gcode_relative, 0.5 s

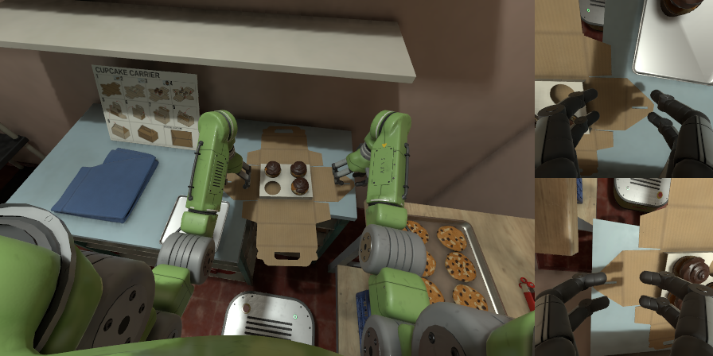R 548 -205 93, -2 14 -99, -14 98 14, 40, tips 18 -28 130, 18 28 131, -18 28 130, -18 -28 130. L 486 186 100, 0 -1 -100, -12 99 -1, 74, tips 19 45 147, 18 -45 146, -18 -45 146, -18 45 146. Base. Head 8 57. Camera 103 10 746, 54 8 -84, 14 -99 0

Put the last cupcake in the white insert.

T1 G91 G1 X-0.1 Y0.3 Z0.1 A0.0 B0.0 C0.0 S40.1
T2 G91 G1 X-86.6 Y57.0 Z-1.3 A0.0 B0.0 C0.0 S74.0
